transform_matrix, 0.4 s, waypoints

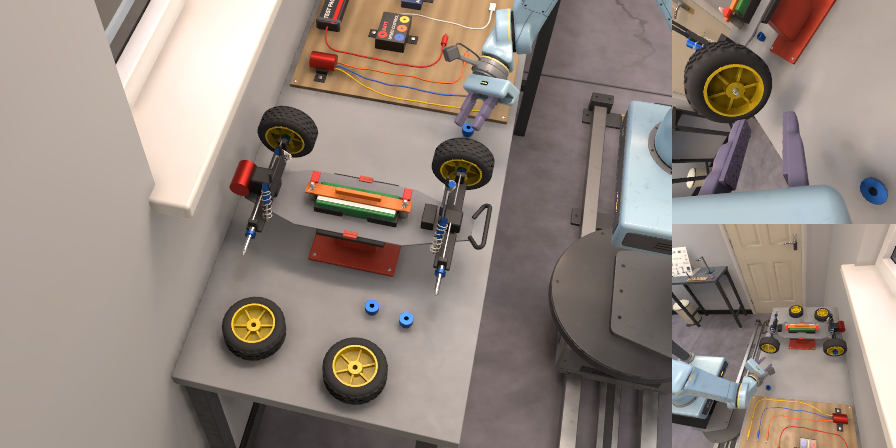R 505 124 121, 31 85 -42, 71 -50 -49, 34. Base. Camera 463 1164 1301, 15 -53 -83, -97 -25 -2
matrix: 0.629 0.714 0.309 0.505 0.146 -0.498 0.855 0.124 0.764 -0.492 -0.417 0.121; gripper: 0.034
base: 0.000 0.000 0.000

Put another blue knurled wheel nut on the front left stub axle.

matrix: 0.446 0.869 0.215 0.508 0.649 -0.479 0.592 0.098 0.617 -0.125 -0.777 0.103
